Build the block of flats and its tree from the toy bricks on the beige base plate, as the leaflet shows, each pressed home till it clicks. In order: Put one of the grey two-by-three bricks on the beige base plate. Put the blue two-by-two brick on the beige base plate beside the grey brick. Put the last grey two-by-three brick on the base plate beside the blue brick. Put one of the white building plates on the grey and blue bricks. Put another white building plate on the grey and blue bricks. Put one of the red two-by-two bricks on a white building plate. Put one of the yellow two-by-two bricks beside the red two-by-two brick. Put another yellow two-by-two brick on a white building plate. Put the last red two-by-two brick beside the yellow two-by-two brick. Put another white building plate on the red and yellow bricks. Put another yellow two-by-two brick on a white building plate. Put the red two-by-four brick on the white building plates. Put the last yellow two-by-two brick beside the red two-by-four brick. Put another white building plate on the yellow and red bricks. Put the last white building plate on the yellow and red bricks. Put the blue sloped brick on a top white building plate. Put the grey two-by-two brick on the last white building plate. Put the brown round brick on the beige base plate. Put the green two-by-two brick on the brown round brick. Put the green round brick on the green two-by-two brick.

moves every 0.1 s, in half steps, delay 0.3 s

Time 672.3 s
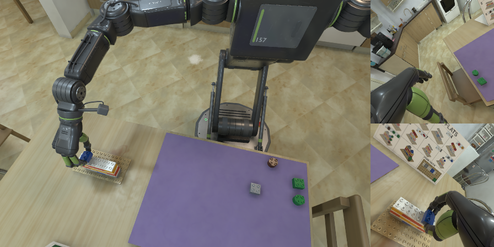C557 R416654318500600497473497404026t515526624i524567625m506567625r490543556l478541551e444597415 L637607312500600500511500599096t515512623i521394624m504394625r487393622l472396602e698593372

R504496502
hold
hold
hold
R496504500500502498500
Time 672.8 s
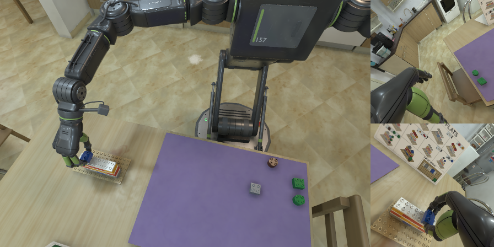C557 R416654318500600497473497404026t515526624i524567625m506567625r490543556l478541551e444597415 L637607312500600500511500599096t515512623i521394624m504394625r487393622l472396602e698593372

R492510499499504494500
R496508498
R500504500
R502502502t504526491i497486495
R502500504
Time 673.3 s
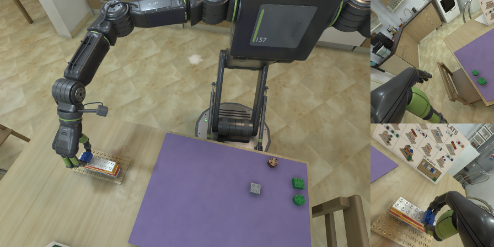C557 R415655318502600497472498404026t515526624i524567625m506567625r490543556l478541551e444597414 L637607312500600500511500599096t515512623i521394624m504394625r487393622l472396602e698593372

R504500504
Rt503528490i498485495
R502498500
R500498498t503530490i499484495m500487495
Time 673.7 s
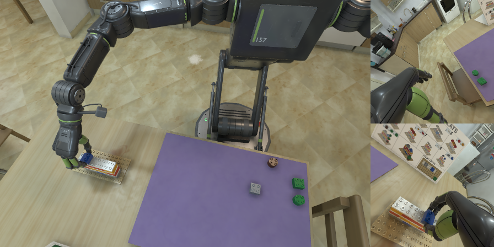C557 R415656318503600497471498404026t516526624i523567625m506567625r490543556l478541551e444598413 L637607312500600500511500599096t515512623i521394624m504394625r487393622l472396602e698593372

R498498500
R498500504
R500500504t502529490m499487495
R502502502
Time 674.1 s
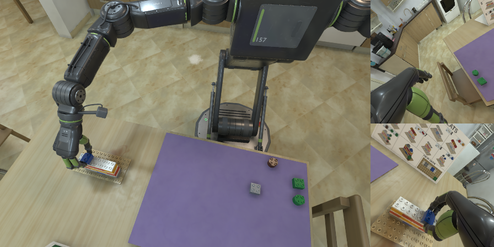C557 R415657317503600497471498404026t517526624i523567625m506566625r490543556l478541551e444598413 L637607312500600500511500599096t515512623i521394624m504394625r487393622l472396602e698593372

R502508502t502528491i497485496m499487495
R502514502
R502520502502500498500
R502522504t503527491i499486496m499488495
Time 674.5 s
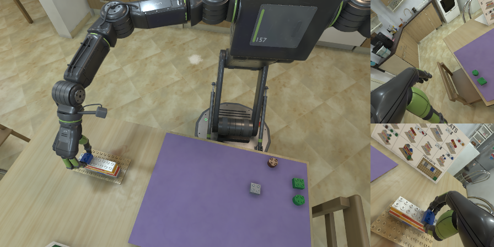C557 R415657318503600496471497404026t516526624i524566625m507567625r490543556l478541551e444598413 L637607312500600500511500599096t515512623i521394624m504394625r487393622l472396602e698593372

R502520504
hold
hold
R502512504t502515496i499493498m500494498
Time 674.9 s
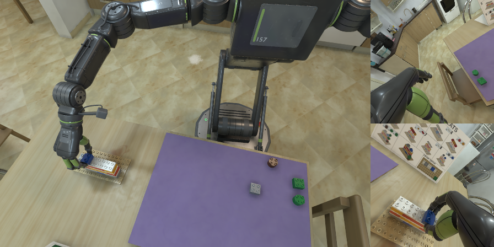C557 R415658317503600496471497404026t515526624i523566625m506566625r490543556l478541551e444598413 L637607313500600499511501599096t515512623i521394624m504394625r487393622l472396602e698593372

R500504504t500501500i499500500m500499500
R500502502t500498500i500502500m500502500
R502498502500500500500t500496500i500504500m500504500
R502494504t500494500i500507500m500507500r500499502l500499501
R502490502r500497503l501497503
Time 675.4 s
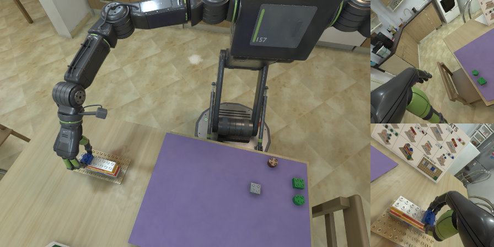C557 R415658317504600497471498404028t515524625i524567625m506568625r490543556l478541551e444598413 L637608312500600500511500599096t515512623i521394624m504394625r487393622l472396602e698594372

R502480502t500498500i500503500m500502501r500498506l501498505
R508468499r500499504
R532462496t500501500l500500502
R562464495500500502500r500500502l500501503
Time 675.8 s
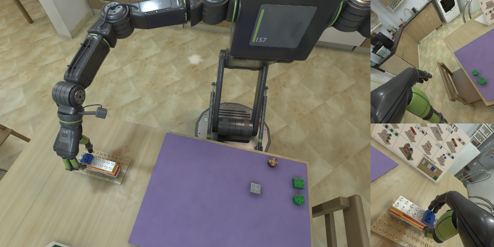C557 R415657318504600497471498404041t515519625i524574626m506574625r490541558l478539553e444598413 L637607312500600500511500599096t515512623i521394624m504394625r487393622l472396602e698594372

R586480494r500500502
R600500490r500500502
R607512489r500500502l500500501
R609514489r500500502
